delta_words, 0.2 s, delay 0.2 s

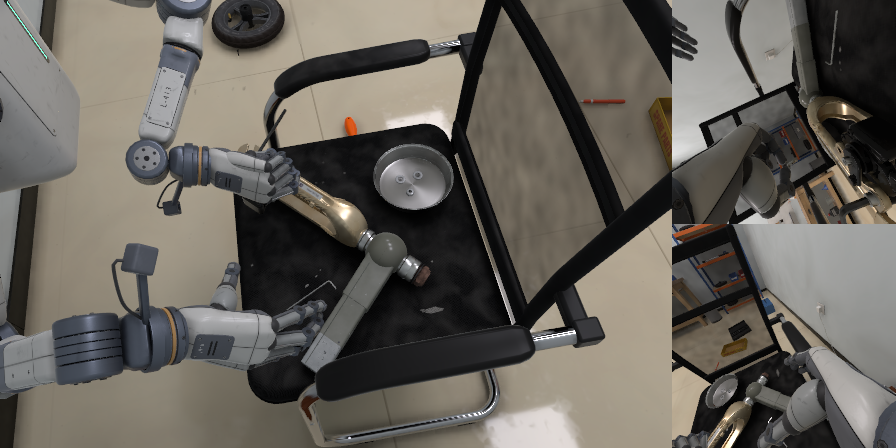R -116 604 249, 26 63 73, 89 13 -44, 96, tips 15 -12 123, 21 106 124, 4 106 125, -13 107 122, -28 104 102. L -118 699 510, 66 33 67, -69 -7 72, 0, tips 18 -35 106, 19 -54 108, 6 -45 64, -10 -42 58, -22 -41 52. Camera 1312, -6 87 49, 100 7 0

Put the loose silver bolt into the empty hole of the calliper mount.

R right 0 L left 19 down 6 near 3 tipaway 14 tipright 11t500497499i500504498m500500500r500501501l500500500
